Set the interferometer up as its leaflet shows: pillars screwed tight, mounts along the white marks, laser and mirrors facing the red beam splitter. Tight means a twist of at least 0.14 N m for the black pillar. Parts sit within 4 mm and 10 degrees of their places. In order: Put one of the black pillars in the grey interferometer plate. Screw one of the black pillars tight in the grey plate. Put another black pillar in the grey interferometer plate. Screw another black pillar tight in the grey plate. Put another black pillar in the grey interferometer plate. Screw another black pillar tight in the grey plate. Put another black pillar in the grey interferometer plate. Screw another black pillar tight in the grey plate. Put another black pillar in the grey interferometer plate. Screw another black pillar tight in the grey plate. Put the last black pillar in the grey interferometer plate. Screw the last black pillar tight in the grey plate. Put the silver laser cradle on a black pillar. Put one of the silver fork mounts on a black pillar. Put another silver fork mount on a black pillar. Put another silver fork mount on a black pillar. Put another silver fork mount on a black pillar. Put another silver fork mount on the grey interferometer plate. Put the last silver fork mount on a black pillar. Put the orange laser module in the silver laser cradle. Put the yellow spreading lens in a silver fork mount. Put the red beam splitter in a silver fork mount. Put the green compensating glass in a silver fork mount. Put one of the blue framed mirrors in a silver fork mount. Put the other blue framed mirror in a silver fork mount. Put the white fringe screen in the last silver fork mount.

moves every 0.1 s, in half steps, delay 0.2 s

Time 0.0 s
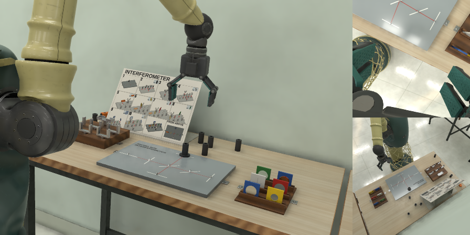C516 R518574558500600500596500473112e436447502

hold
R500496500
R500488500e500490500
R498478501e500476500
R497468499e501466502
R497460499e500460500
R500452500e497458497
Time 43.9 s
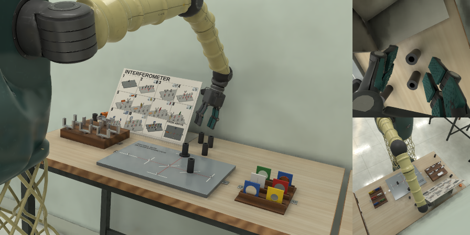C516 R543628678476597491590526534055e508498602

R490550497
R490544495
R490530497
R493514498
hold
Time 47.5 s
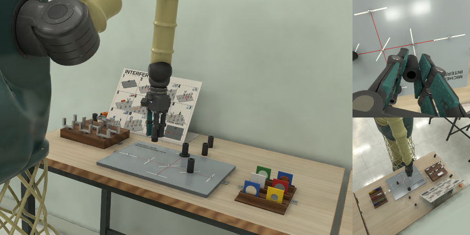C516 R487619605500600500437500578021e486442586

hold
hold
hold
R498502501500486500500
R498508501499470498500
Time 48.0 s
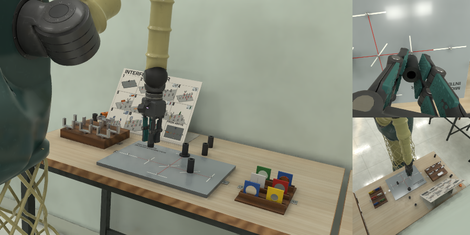C516 R486622605500600500435500576021e484445589

R500510500500458500500
R500512500500450500500
R500512500500446500500
R500514500500444500500
R498512501500444500500
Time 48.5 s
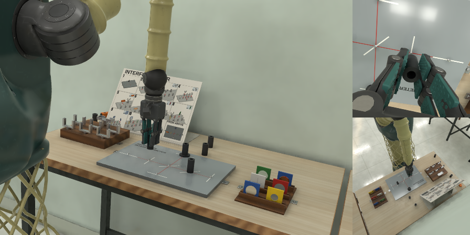C516 R486625605500600500410500544021e484447591

R498514501500446500500
R500522500500454500500
R500530500500464500500
R498530501500478500500
R498524501
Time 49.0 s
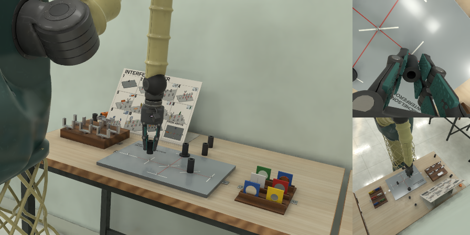C516 R486631605500600500400500498021e482453596

R500520500e476522523
R500518500499508498500e483520519
R500516500500546500500
R500516500501588502500
R501516497501606502500
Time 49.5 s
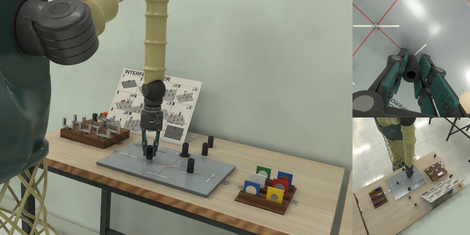C516 R486635605500600500400500509021e478457600

R499516498501610502500
R497514499500610500500
R498506501502610499500
R498506501502610499500
R498504501502608499500
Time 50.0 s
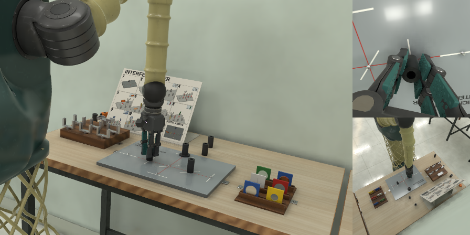C516 R486636605500600500457500590021e482458600

R498504501503608501500
R498504501503610501500
R498504501502610499500
R498504501502608499500
R498504501502608499500
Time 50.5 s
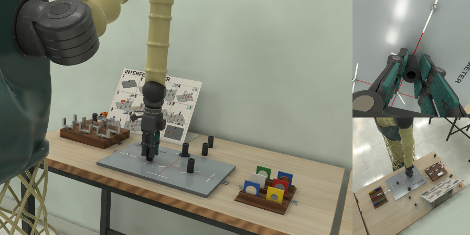C516 R486636605500600500555500583021e483458599

R498504501502608499500
R497504499502610499500
R497504499502610499500
R497504499500608500500
R497504499500608500500
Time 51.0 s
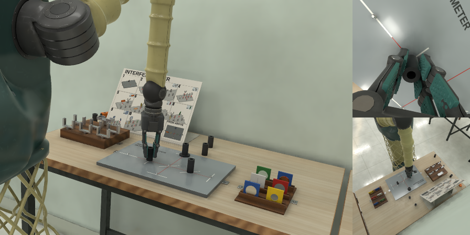C516 R486636605500600500600500505021e485458598

R496504499500610500500
R496504499500610500500
R496504499502608499500e525506491
R496504499502608499500e533506486
R497504499501610502500e542508481
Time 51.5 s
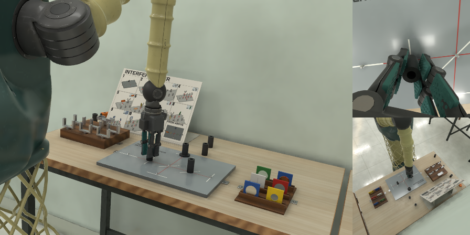C516 R487636605500600500547500412021e487458597

R496504499501608502500
R496504499501608502500
R496506499503608501500e624526437
R496506499503610501500
R496506499503602503500
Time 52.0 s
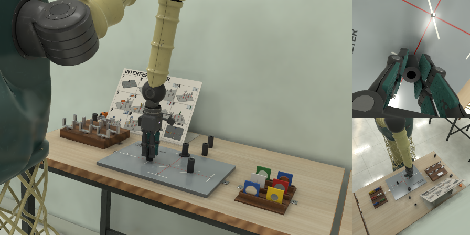C516 R487636605501600500457500410021e495459593

R496504499503562503500
R496504499501522502500
hold
hold
R496506499501454502515
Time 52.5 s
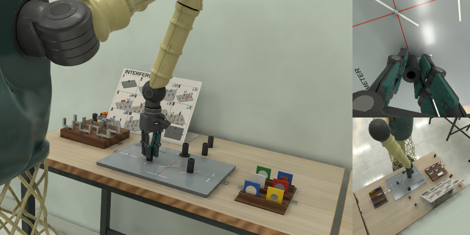C516 R487636605501600500414501449021e516464581

R496504499501406502513
R496504501498392501500
R497498503499392498500e392476562
R496496501499392498500e409484549
R499498498500392500500
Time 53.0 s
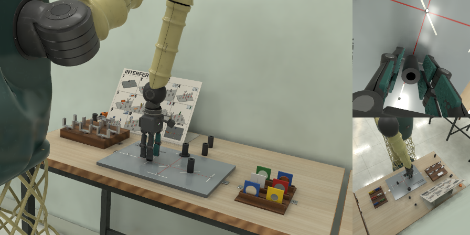C516 R486637605500600500474500404034e499460591

R502500499500390500500
R502500499499390498500
R498500501499392498500
R496498499498394501500
R499498498498394501500
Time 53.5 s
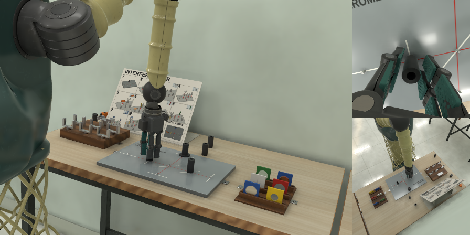C516 R486637605500600501571500430034e488458597

R502500499500392500500
R501502502500392500500
R500500500499392498500
R498498501499394498500
R498498501500392500500
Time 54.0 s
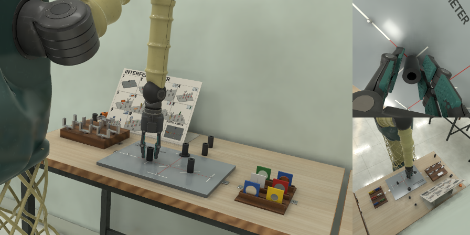C516 R486637605500600500597500526034e484458599

R500500500500392500500
R500500500500392500500
R498500501500392500500
R497500499500394500500
R499500498500394500500
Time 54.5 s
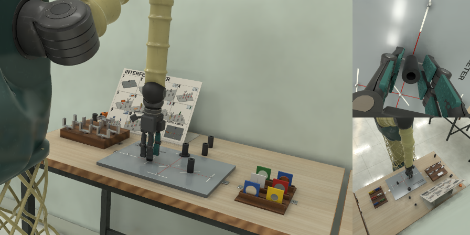C516 R486637605500600500526500597034e483458599

R500500500500392500500
R500500500499392498500
R500500500499408498478
R500498500500486500500
R500498500500568500500
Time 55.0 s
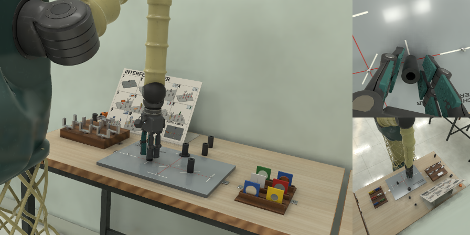C516 R486637605500600500438500579034e481458600

R501500497500604500500
R500500500500608500500
R498500501500608500500
R498500501502610499500
R498500501502610499500
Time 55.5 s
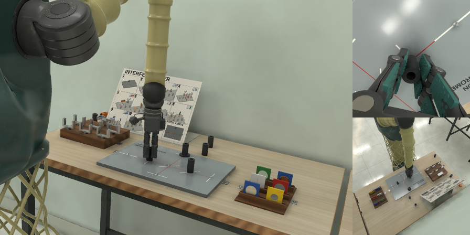C516 R486637605500600500513500599021e482458600

R498500501503608501500
R498500501503608501500
R497500499500608500500
R498500501500606500500
R498500501500606500500
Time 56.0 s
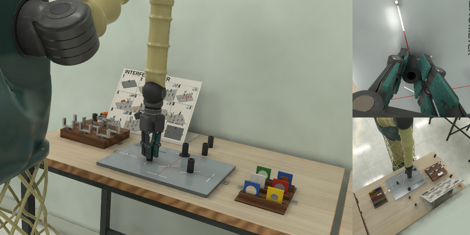C516 R486637605500600500593500538021e483458599

R497500499502608499500
R497500499502608499500
R498500501501608502500
R496500501501608502500e520500491
R496500501501608502500
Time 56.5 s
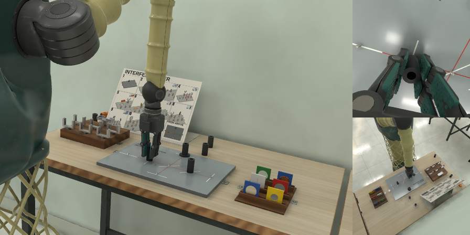C516 R487637605500600500579500439021e485458598

R496500501503612501500
R496500501503610501500
R498500501503608501500e570506464
R496500499503606501500e602514447
R496500499503606501500e626524432
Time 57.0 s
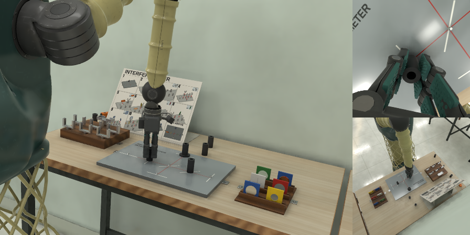C516 R487637605501600500487500401021e492459595

R496500499503608503500
R496500499503602503500
R496500499503562503500
R496500499501520502500
hold
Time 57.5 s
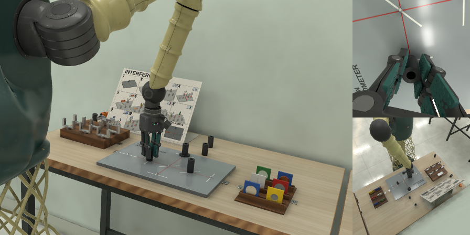C516 R487637605500600500415500448021e517465580

hold
R496500499501450502514e468488522
R496500499500404500513
R496500501500390500500
R499498503500390500500
